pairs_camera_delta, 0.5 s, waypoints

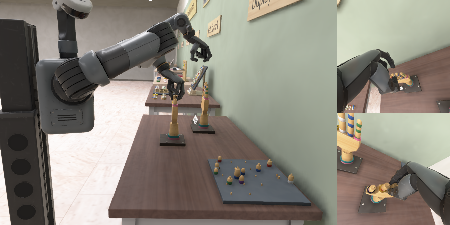R 32 -71 1171, -4 97 24, 93 13 -34, 10, tips 17 32 124, 24 58 125, 6 59 125, -14 43 57. L 161 -257 1247, -3 97 23, -95 5 -32, 14, tips 17 -25 107, 26 -68 110, 6 -44 75, -13 -40 67. Base. Camera 1156, 3 -97 -23

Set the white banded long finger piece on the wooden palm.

R: position x=+1 y=+3 z=+0 grip=-10 thumb thumb_x=+0 thumb_y=+5 thumb_z=-1 index index_x=+0 index_y=-2 index_z=-1 middle middle_x=+0 middle_y=-2 middle_z=-1 ring ring_x=+0 ring_y=+0 ring_z=+0 | L: position x=+1 y=+0 z=+0 grip=-1 thumb thumb_x=+0 thumb_y=+0 thumb_z=+0 index index_x=+0 index_y=+0 index_z=+0 middle middle_x=+0 middle_y=+0 middle_z=+0 ring ring_x=+0 ring_y=+0 ring_z=+0 | base forward=+0 left=+0 turn_left=+0.0
